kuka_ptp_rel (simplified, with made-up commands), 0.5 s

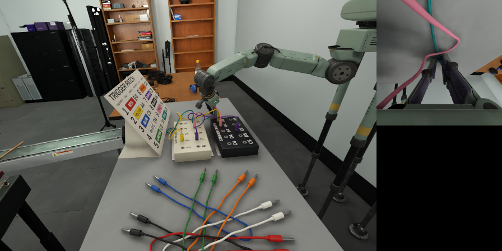R joints 6 105 -113 59 -80 107 3, 808 112 29, -14 -51 -85, 72 -64 27, 13. Torso joints 600. Base. Camera 727 1008 447, 22 -84 -49, -97 -22 -6

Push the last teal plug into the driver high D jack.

PTP_REL {A1 0.03, A2 0.90, A3 0.54, A4 0.69, A5 0.55, A6 0.78, A7 0.49}
GRIP(18.0)
